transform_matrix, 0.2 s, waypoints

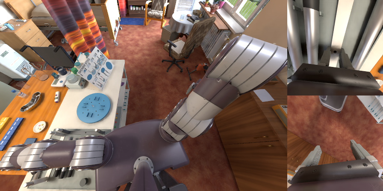R 203 -418 396, -1 0 -100, 85 53 -1, 94. L 170 675 22, 0 0 -100, 29 96 0, 30. Base. Camera 5 -17 928, 48 -14 -87, -27 -96 0
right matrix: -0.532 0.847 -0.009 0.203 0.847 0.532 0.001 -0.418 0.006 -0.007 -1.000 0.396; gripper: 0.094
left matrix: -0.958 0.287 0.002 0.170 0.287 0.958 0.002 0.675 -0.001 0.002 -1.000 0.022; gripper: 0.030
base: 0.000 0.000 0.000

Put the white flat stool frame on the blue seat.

right matrix: -0.532 0.847 -0.010 0.203 0.847 0.532 0.003 -0.418 0.008 -0.007 -1.000 0.396
left matrix: -0.958 0.287 0.002 0.170 0.287 0.958 0.003 0.675 -0.001 0.003 -1.000 0.025; gripper: 0.000
